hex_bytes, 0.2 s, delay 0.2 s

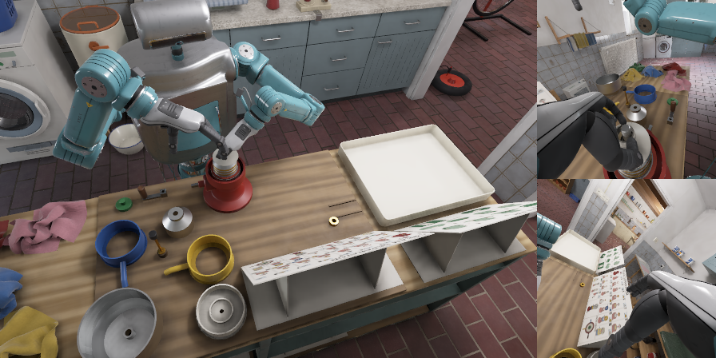R -131 493 458, 17 99 -2, 97 -17 -15, 96, tips 15 -12 123, 21 106 124, 4 106 125. L -117 729 678, -46 86 19, 39 0 92, 18, tips 17 -24 107, 17 -68 108, 6 -45 62. Base. Camera 1767, 3 79 61, 100 -4 0

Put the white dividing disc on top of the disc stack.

8008008008008008000008008008008008008008008008008167F68117EF7EE7F8F83800800800800800800800800800800800800
